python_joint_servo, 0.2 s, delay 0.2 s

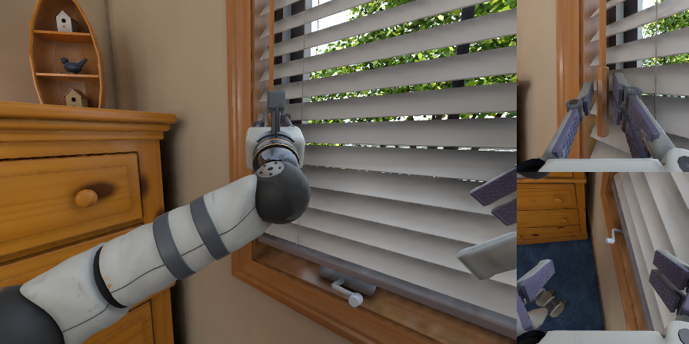R joints 156 73 106 123 116 93 23, 320 -233 1130, 60 32 -73, 58 -81 12, 120. L joints 110 -2 114 81 -19 69 72, 594 -78 1246, 92 -10 39, -11 -99 0, 26. Torso joints 399. Camera 142 -9 1220, 98 -10 -17, -10 -100 0
right.servo_j([2.720, 1.274, 1.849, 2.139, 2.030, 1.626, 0.402])
right.gripper.move(0.120)
left.servo_j([1.920, -0.032, 1.991, 1.414, -0.334, 1.206, 1.260])
left.gripper.move(0.026)
torso.move(0.399)

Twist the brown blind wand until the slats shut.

right.servo_j([2.720, 1.273, 1.849, 2.139, 2.029, 1.626, 0.402])
left.servo_j([1.873, 0.176, 2.038, 1.546, -0.174, 0.818, 1.299])
